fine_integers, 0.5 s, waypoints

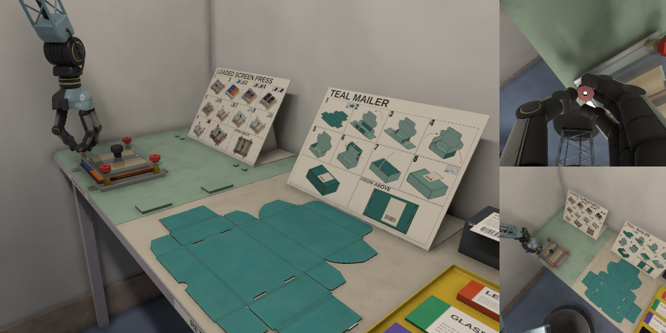R 752 -7 75, -1 0 -100, 2 -100 0, 24, tips 0 -20 174, 30 6 173, 0 27 179, -30 6 173. Base. Camera -362 -499 435, 93 -3 -37, -3 -100 1
75160,-687,7477,-31382,-288,78,2394,0,-2041,17439,3034,631,17256,0,2683,17918,-3035,616,17279,0,0,0

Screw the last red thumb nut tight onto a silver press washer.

75658,-1091,7574,-31396,-74,-31,2615,0,-2159,17442,3034,731,17256,0,2800,17923,-3034,617,17210,-1,0,-2
